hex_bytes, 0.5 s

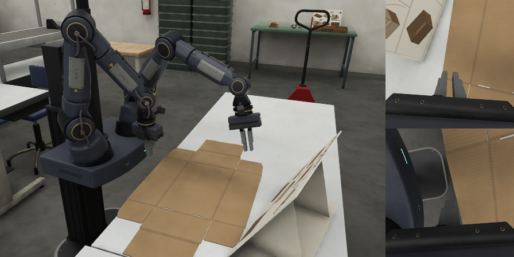R -158 609 1127, 3 100 6, 87 0 -49, 0. L 210 553 1068, 16 93 -33, -93 25 26, 10. Base. Camera 684, 1 41 91, 100 -1 0

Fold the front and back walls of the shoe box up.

83D7CE88E7FC7717D0FEF90A62EB886FA5AA9F0FFF800800800
